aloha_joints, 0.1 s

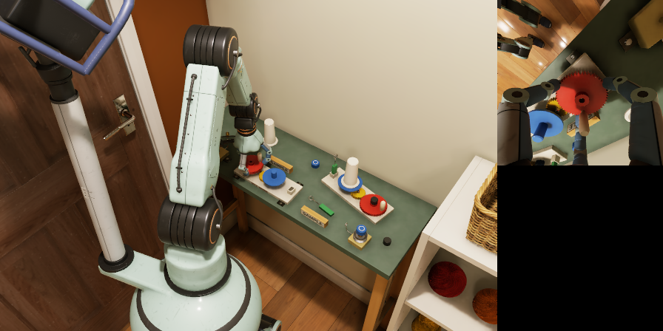R joints -8 28 119 -4 25 12, 405 60 45, 2 -1 -100, 100 1 2, 71, tips 0 -42 146, 40 22 146, -37 22 146. Torso joints 266. Camera -491 -407 1100, 61 32 -73, 39 -92 -8
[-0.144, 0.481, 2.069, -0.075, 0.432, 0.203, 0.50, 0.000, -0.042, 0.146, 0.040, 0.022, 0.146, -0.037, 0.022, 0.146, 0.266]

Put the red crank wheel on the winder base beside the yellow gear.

[-0.143, 0.491, 2.067, -0.077, 0.424, 0.205, 0.40, 0.000, -0.025, 0.142, 0.017, 0.009, 0.140, -0.016, 0.011, 0.140, 0.266]
